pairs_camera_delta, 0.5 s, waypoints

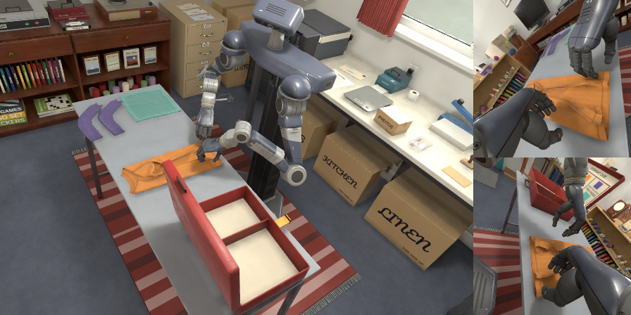R -141 -105 1630, -13 75 64, -4 64 -76, 35, tips 15 22 124, 21 72 125, 3 72 125, -12 72 121, -28 74 109. L -121 2 1499, -19 71 68, 96 29 -3, 34, tips 15 -22 124, 21 -72 125, 4 -72 125, -13 -72 122, -28 -74 109. Base. Camera 1120, 13 -72 -68

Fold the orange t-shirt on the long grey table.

R: position x=-14 y=+12 z=+20 rotation rx=-2.4 ry=+7.3 rz=+7.1 grip=+1 thumb thumb_x=+0 thumb_y=+0 thumb_z=+0 index index_x=+0 index_y=+1 index_z=+0 middle middle_x=+1 middle_y=+1 middle_z=+0 ring ring_x=+0 ring_y=+1 ring_z=+0 little little_x=+0 little_y=+0 little_z=+0 | L: position x=+44 y=-3 z=+68 rotation rx=+1.4 ry=-4.5 rz=-3.3 grip=+1 thumb thumb_x=+0 thumb_y=+2 thumb_z=+0 index index_x=+0 index_y=-1 index_z=+0 middle middle_x=+0 middle_y=-1 middle_z=+0 ring ring_x=+0 ring_y=-1 ring_z=+0 little little_x=+0 little_y=-1 little_z=+0 | base forward=+0 left=+0 turn_left=+0.0
